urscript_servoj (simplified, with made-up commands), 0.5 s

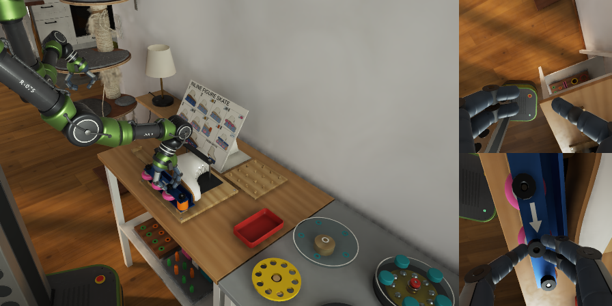R joints -24 26 49 3 -111 5, 505 -29 107, 6 1 -100, 94 33 6, 17, tips 0 -18 145, 12 16 147, -12 17 146. L joints 82 2 106 41 -101 104, 204 601 249, 0 0 -100, 100 -7 0, 38, tips 0 28 129, 12 -27 131, -12 -27 130. Torso joints 837. Base. Camera 406 -1079 960, 25 79 -56, 96 -28 3
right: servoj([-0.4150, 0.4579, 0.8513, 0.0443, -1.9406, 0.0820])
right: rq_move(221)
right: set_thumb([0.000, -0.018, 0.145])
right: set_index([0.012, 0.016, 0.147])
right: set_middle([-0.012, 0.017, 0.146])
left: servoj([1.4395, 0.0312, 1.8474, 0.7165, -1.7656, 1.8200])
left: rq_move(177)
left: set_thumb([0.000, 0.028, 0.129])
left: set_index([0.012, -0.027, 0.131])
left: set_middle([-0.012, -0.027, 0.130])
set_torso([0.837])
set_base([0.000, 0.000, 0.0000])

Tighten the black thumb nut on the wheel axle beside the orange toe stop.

right: servoj([-0.3072, 0.3266, 1.0540, 0.5923, -1.6387, 1.1595])
right: rq_move(251)
right: set_thumb([0.000, -0.009, 0.142])
right: set_index([0.012, 0.008, 0.145])
right: set_middle([-0.012, 0.010, 0.144])
left: servoj([1.4396, 0.0301, 1.8493, 0.7164, -1.7661, 1.8202])
set_base([0.000, 0.000, 0.0003])
